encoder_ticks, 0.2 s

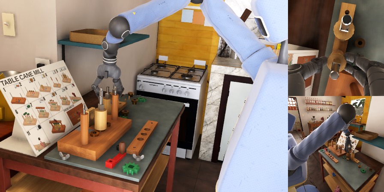R joints 132 13 -127 102 -63 27 -28, 774 -34 112, 12 -10 -99, -93 -36 -8, 39, tips 0 -31 176, 15 29 177, -15 31 178. Torso joints 510. Base. Camera -29 1018 573, 47 -82 -32, -85 -52 6
3555,2198,605,3212,1335,2359,1727,39,0,-31,176,15,29,177,-15,31,178,510,0,0,2048

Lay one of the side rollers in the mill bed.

3559,2198,606,3209,1332,2364,1724,24,0,-8,168,15,12,172,-15,12,172,510,0,0,2048
